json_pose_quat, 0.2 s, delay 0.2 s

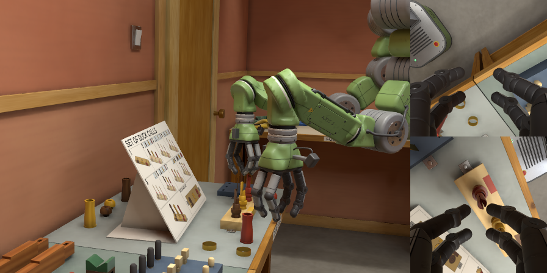R 495 -75 948, -3 7 -100, -88 48 6, 19, tips 18 -17 146, 18 18 147, -18 17 146, -18 -17 146. L 320 440 982, 0 0 -100, 57 82 0, 36, tips 18 26 146, 18 -26 147, -18 -26 147, -18 26 147. Base. Camera 205 1490 1301, 26 -95 -15, -96 -26 3
{"right": {"position": [0.495, -0.075, 0.948], "rotation": [0.006, -0.510, 0.860, 0.036], "gripper": 0.019, "thumb": [0.018, -0.017, 0.146], "index": [0.018, 0.018, 0.147], "middle": [-0.018, 0.017, 0.146], "ring": [-0.018, -0.017, 0.146]}, "left": {"position": [0.320, 0.440, 0.982], "rotation": [0.000, -0.301, -0.954, 0.001], "gripper": 0.036, "thumb": [0.018, 0.026, 0.146], "index": [0.018, -0.026, 0.147], "middle": [-0.018, -0.026, 0.147], "ring": [-0.018, 0.026, 0.147]}, "base": [0.000, 0.000, 0.000]}

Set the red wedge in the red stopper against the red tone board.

{"right": {"position": [0.492, -0.073, 0.947], "rotation": [-0.001, -0.657, 0.752, 0.055], "gripper": 0.020}, "left": {"position": [0.321, 0.440, 0.982], "middle": [-0.018, -0.025, 0.147]}}
